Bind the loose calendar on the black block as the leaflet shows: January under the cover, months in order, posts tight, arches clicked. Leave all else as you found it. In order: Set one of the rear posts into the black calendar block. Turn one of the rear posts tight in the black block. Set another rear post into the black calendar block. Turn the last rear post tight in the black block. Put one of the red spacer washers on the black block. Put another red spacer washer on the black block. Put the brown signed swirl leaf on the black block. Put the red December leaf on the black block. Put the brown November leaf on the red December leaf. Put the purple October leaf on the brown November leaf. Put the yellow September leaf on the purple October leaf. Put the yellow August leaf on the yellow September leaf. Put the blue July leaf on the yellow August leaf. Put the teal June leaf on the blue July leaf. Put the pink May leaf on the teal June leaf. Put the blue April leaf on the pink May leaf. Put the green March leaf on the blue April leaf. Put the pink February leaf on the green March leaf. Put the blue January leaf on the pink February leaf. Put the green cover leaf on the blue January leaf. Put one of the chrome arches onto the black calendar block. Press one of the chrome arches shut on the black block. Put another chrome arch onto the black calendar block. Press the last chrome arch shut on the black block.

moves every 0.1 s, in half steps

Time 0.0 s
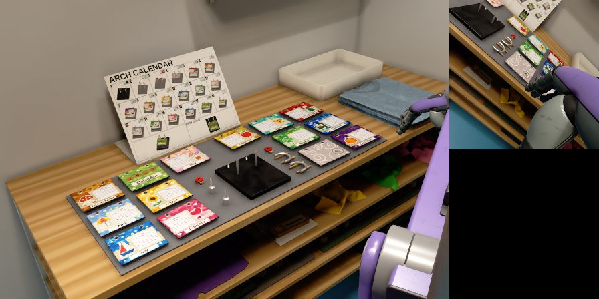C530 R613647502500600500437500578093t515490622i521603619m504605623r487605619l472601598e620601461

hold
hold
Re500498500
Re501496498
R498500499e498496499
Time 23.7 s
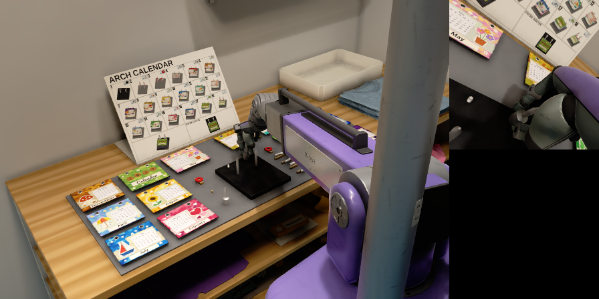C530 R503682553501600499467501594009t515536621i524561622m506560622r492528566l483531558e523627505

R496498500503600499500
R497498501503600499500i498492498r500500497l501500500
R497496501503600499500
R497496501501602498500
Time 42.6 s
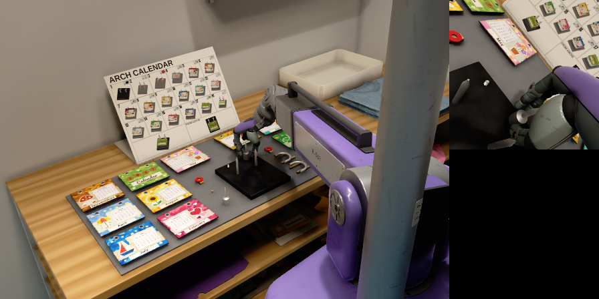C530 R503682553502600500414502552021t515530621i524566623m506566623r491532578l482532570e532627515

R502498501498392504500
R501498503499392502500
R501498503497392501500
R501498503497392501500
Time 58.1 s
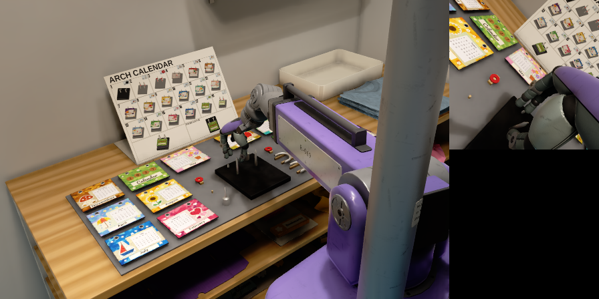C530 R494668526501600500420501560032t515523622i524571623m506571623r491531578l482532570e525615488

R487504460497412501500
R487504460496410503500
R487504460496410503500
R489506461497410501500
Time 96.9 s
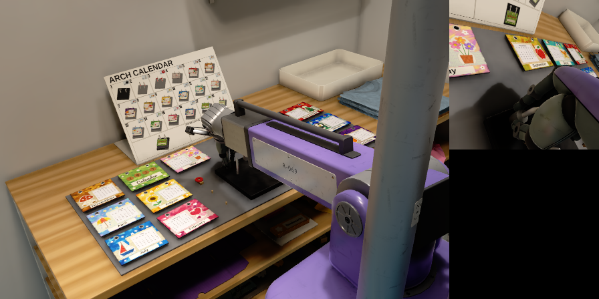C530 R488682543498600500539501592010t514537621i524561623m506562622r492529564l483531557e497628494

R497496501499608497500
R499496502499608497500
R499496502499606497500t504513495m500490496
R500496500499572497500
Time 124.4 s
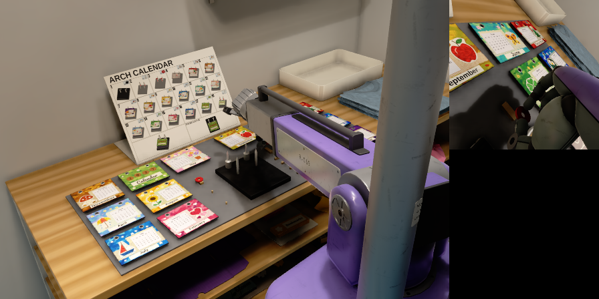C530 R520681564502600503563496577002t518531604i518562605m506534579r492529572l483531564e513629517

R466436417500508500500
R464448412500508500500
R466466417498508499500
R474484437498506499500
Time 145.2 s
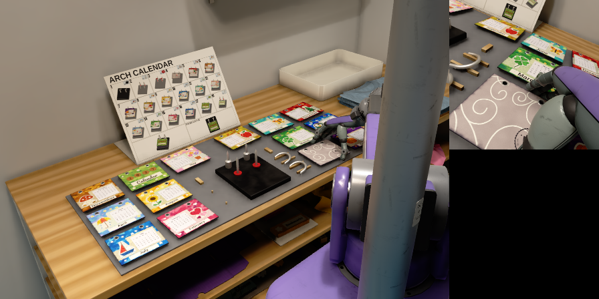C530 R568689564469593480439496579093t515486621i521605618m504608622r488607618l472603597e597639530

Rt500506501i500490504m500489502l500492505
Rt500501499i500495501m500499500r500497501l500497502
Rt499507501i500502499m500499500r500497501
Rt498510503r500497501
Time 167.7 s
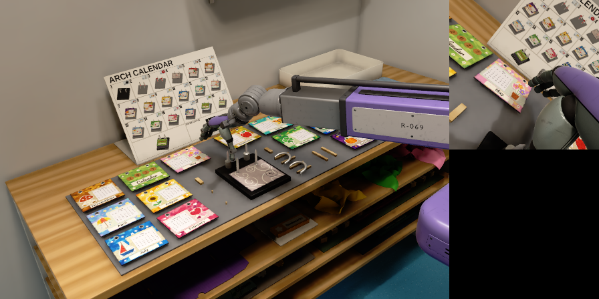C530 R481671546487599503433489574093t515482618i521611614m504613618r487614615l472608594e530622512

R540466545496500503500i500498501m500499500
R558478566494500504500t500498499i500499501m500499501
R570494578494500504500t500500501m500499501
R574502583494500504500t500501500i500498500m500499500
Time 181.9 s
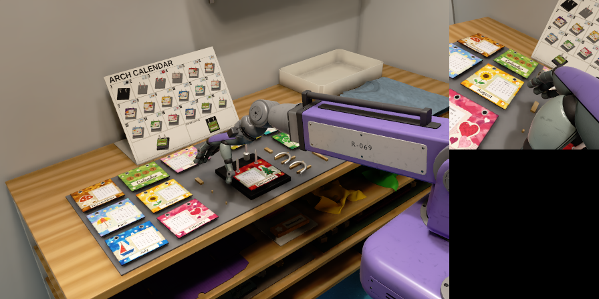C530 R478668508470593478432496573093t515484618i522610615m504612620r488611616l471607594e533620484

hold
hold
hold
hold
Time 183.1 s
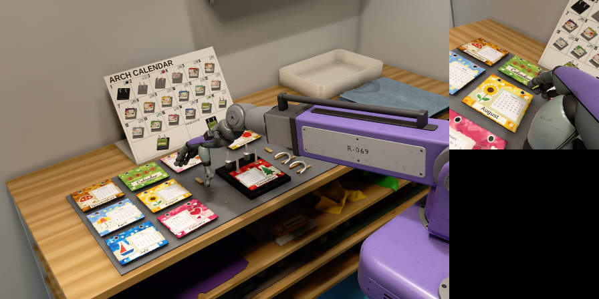C530 R462670510470593477433496574093t515484618i522610615m504612620r488611616l471607594e517622487

R393514520
R393514517500502500500
R394514518
R394514518502502501500
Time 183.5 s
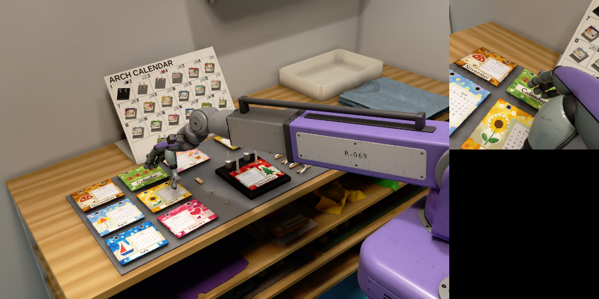C530 R439674514471593477433497574093t515484618i522610615m504612620r488611616l471607594e495625492

R394514518502504501500
R393512520
R393512520
R394512518
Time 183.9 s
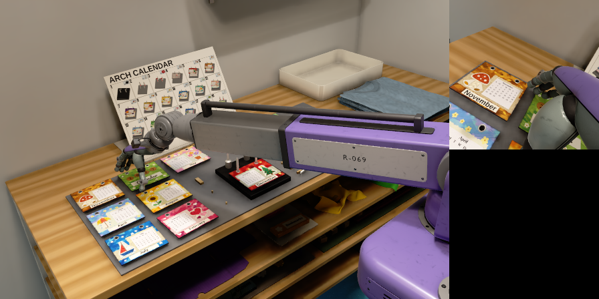C530 R416677518471593478434497575093t515484618i522610615m504612620r488611616l471607594e473629497

R401512517502502501500
R413510516
R438506511500502500500
R463502506
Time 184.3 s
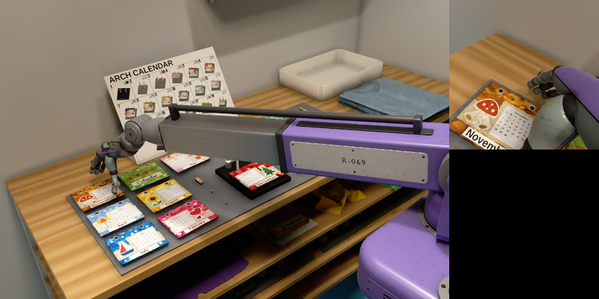C530 R398680521471593479435497576093t515484618i522610615m504612620r488611616l471607594e455631500

R485498503
hold
hold
hold
hold
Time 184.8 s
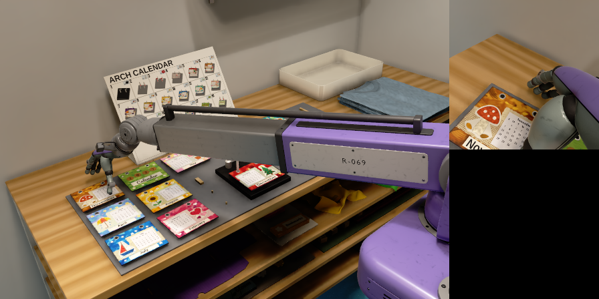C530 R395680522471593479435497576093t515484618i522610615m504612620r488611616l471607594e453632501

hold
hold
R503496499
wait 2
R505504498
R505514498
R506528496
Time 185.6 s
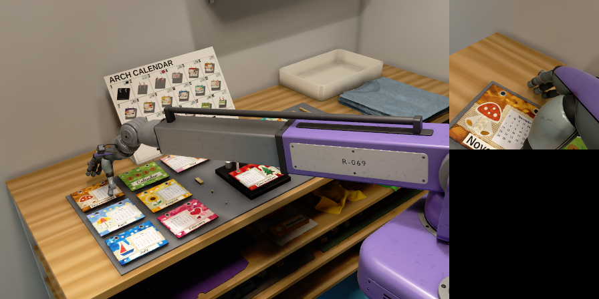C530 R396682521471593479435497576093t515484618i522610615m504612620r488611616l471607594e453633501

R506534496
R505530498
R503520499
R503510499
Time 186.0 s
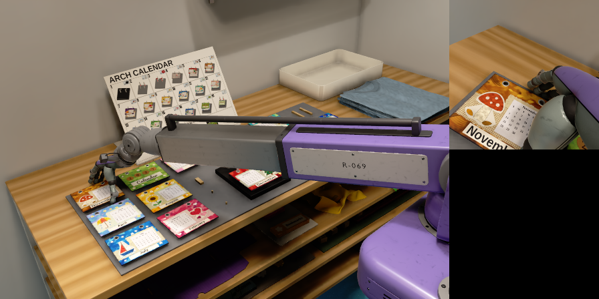C530 R396689521471593479435497576093t515484618i522610615m504612620r488611616l471607594e453639500

R503502499
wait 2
Rt500503502i500497502m500495502r500499501l500493505
Rt500507504i500493504m500492503r500496503l500490506
Rt500510504i500491505m500489503r500492504l501489506
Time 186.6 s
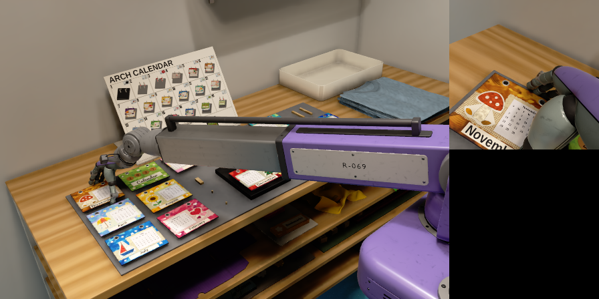C530 R396689521471593479435497576093t515486620i522607617m504608621r488610617l471602598e453639500

Rt500506501i500490504m501500500r500490503
Rt500499499r500491501l500499501
Rt499505500i499502499m500498500r500498501l500503499
Rt499508502i499501500r500496501
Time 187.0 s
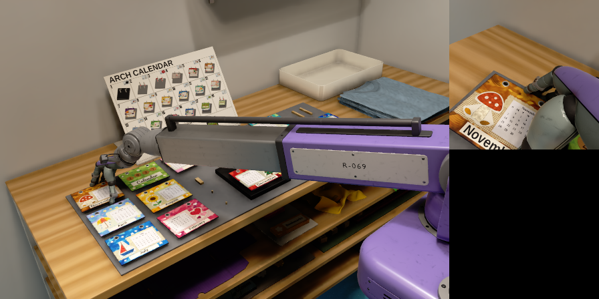C530 R396689521471593479435497576093t516486620i522600620m504607621r488605618l472597601e453639500

hold
Ri500497501m500496502l500499500
Rt497506501l500499500
Rr500494502
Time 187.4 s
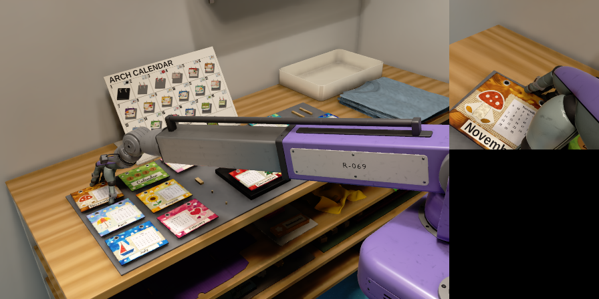C530 R396689521471593479435497576093t517489621i521600620m504608622r487606618l472598600e453639500

hold
hold
R502486501
R506474501t496505500r501494502
R528460503
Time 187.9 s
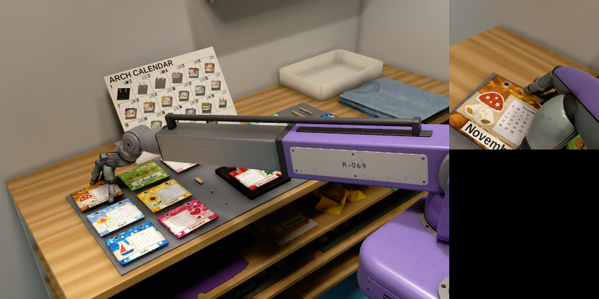C530 R397687521471593479435497576093t517489621i521599621m503608622r487606618l472598600e454637500

R554454505
R580456507501498503500
R597464507
R604468508
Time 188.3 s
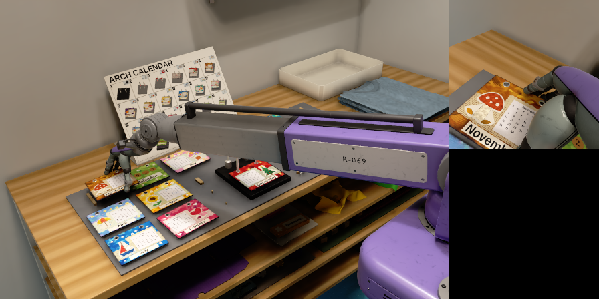C530 R411679522470593479435496576093t516489621i521599621m503608622r487606618l472598600e468630501

R605470511
R605472511498498499500
R605474509
R607476510500498500500
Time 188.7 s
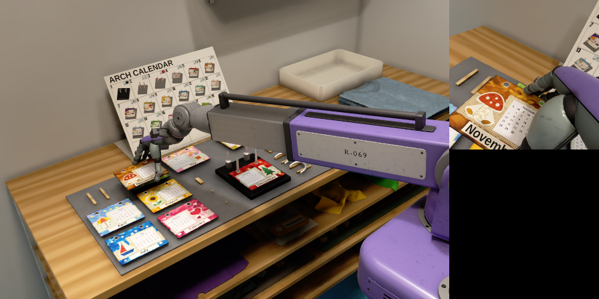C530 R433673525470593479434496575093t516489621i521599621m503608622r487606618l472598600e489625501

R607478510t496504501i500501500m502495501r501493502
R607478510
R605478509
R607482510500498500500m500496500r500493502
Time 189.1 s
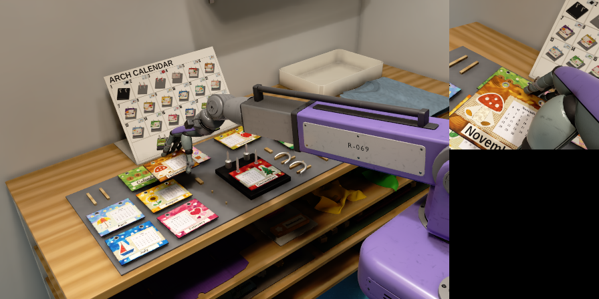C530 R455669527470593479434496575093t515488621i521599620m505608622r488606618l472598600e509622501

R609484511t498506500
R609486511
R607488510
R607490510501498498500t498505501
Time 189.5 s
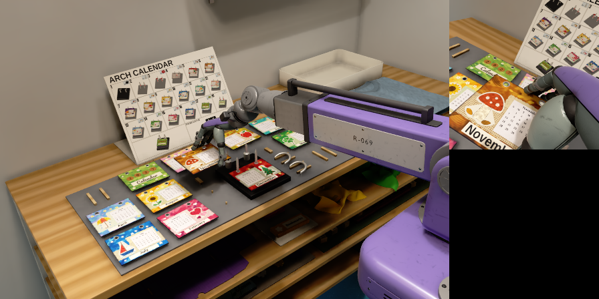C530 R477666529469593479433495574093t515488621i521600620m504608622r487606618l472598600e530619502

R607494510
R609500511
R605506511498498499500
R597512509
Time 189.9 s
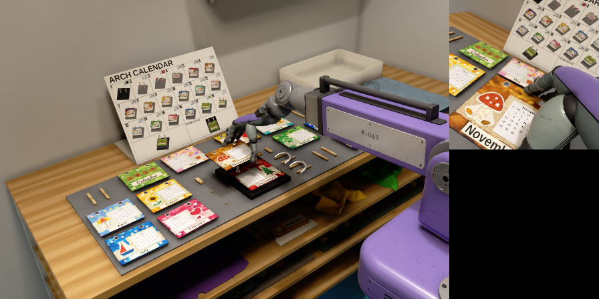C530 R499666531470593478432495574093t516488621i521600620m504608622r487606618l472598600e549619502

R586518508
R563516505
R537512503
R517506502
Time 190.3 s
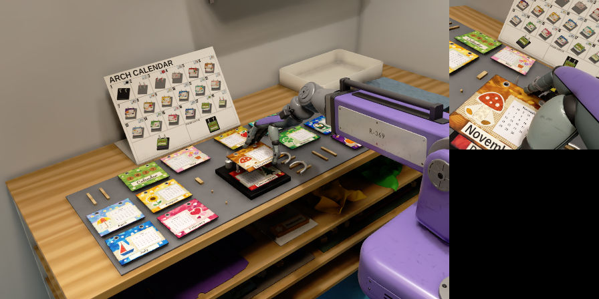C530 R513669532470593478432495573093t516488621i521600620m504608622r487606618l472598600e560622502

hold
hold
hold
Rt499505500
hold
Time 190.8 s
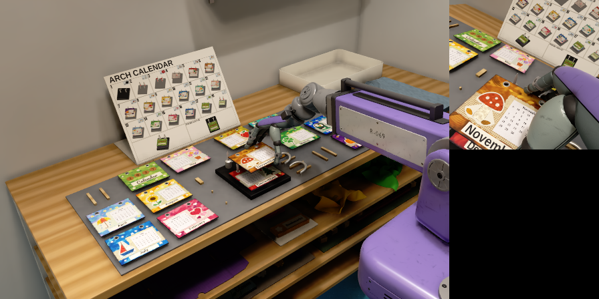C530 R513670532470593478432496573093t516488621i521600620m504608621r487606618l472598600e560622503

R500500500
hold
hold
hold
R500504500
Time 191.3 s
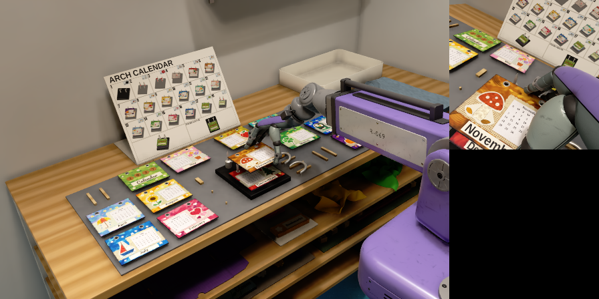C530 R513670532470593478432496573093t517488621i521600620m504608621r487606618l472598600e560622503

R499508502
R499512502
R500514500
R503520499
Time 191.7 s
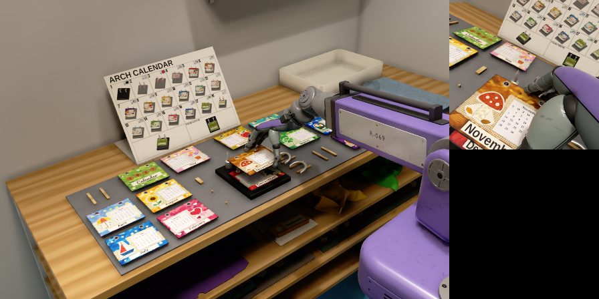C530 R513673532470593478432496573093t517488621i521600620m504608621r487606618l472598600e560624503

R503526499t497505501
R502534501
R500538500
R501534498
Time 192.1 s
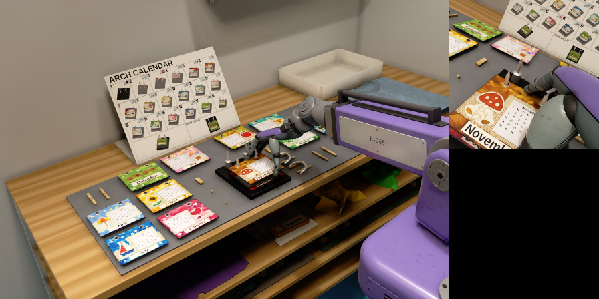C530 R513680532470593478432496573093t516488621i521600620m504608621r487606618l472598600e560630503

R501526498r501493502
R502514501
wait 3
Rt498503500m500498501r500497501
Rt501500500m500499500r501500500
Rt500499500i500501500m500501500r500501500l500501500
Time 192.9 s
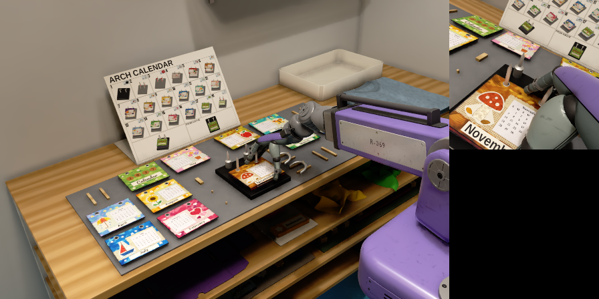C530 R513683532470593478432496573093t517487621i521600620m504608621r488607618l472598600e559633503

Rt500499499m500501499l500501499
Rt499499499i500502499m500501499l500502499
Rt499499499m500502499
Rt499496497i500504498m500504497r500504499l500504498
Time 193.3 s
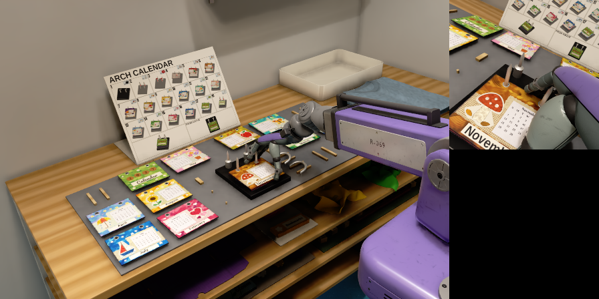C530 R513683532470593478432496573093t516486620i521602620m504610620r487607618l472600599e559633503

Rt500497498i500505498m500503498r500505498l500504498
Rt499499499i500508496m500501499r500505497l500504497
Ri500505497m500499501r500502498l500503498
Rl500503498
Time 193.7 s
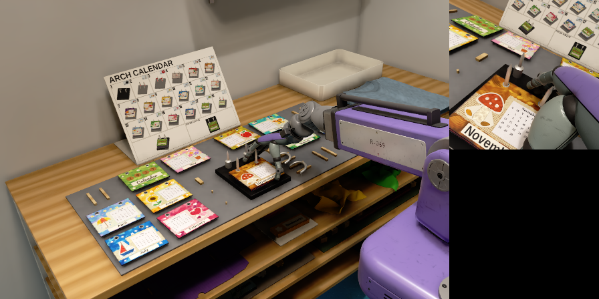C530 R513683532470593478432496573093t515484618i521609616m504612619r487612615l472605596e559633503

R501498498r500499500
R501490498
R500480500
R502462501
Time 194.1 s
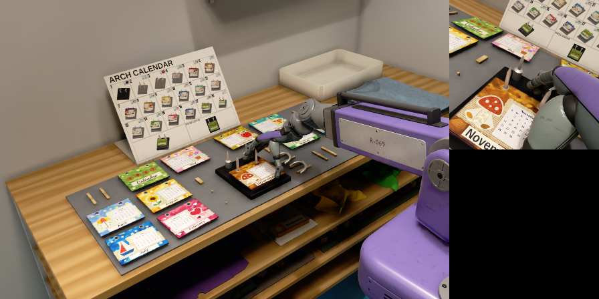C530 R513681532471593478432496573093t515484618i521609616m504611620r487611616l472607595e559631503

R503440499
R512434506
R529442517
R555464533
